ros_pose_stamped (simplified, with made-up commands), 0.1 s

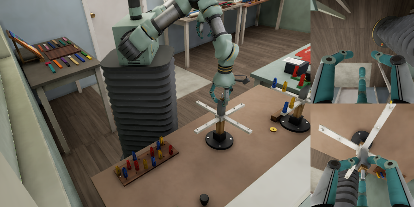R 464 -288 244, -1 -1 -100, -70 -72 2, 26, tips 0 -18 146, 19 12 146, -19 11 146. L 371 300 364, 0 0 -100, -25 -97 0, 50, tips 0 33 146, 28 -17 146, -29 -17 147. Base. Camera 385 -1179 829, -21 81 -55, 98 19 -10
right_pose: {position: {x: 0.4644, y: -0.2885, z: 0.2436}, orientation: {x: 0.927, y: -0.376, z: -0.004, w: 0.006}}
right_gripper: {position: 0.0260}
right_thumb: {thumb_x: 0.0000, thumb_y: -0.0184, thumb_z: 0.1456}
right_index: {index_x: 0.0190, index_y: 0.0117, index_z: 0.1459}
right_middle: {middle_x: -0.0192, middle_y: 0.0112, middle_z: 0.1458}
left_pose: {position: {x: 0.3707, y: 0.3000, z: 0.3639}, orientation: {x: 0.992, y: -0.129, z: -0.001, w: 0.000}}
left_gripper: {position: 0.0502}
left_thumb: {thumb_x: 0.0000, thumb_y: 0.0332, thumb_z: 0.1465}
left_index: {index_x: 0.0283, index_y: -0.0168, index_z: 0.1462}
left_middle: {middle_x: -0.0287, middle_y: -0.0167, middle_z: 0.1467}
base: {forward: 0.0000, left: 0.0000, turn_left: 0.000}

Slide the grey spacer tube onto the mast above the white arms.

right_pose: {position: {x: 0.4639, y: -0.2886, z: 0.2402}, orientation: {x: 0.927, y: -0.376, z: -0.004, w: 0.006}}
right_gripper: {position: 0.0108}
right_thumb: {thumb_x: 0.0000, thumb_y: -0.0144, thumb_z: 0.1436}
right_index: {index_x: -0.0001, index_y: 0.0066, index_z: 0.1367}
right_middle: {middle_x: -0.0002, middle_y: 0.0071, middle_z: 0.1369}
left_pose: {position: {x: 0.3703, y: 0.2999, z: 0.3642}, orientation: {x: 0.992, y: -0.128, z: -0.001, w: 0.000}}
left_gripper: {position: 0.0500}
left_thumb: {thumb_x: 0.0000, thumb_y: 0.0335, thumb_z: 0.1464}
left_index: {index_x: 0.0281, index_y: -0.0169, index_z: 0.1463}
left_middle: {middle_x: -0.0281, middle_y: -0.0167, middle_z: 0.1460}
base: {forward: 0.0001, left: 0.0000, turn_left: 0.000}
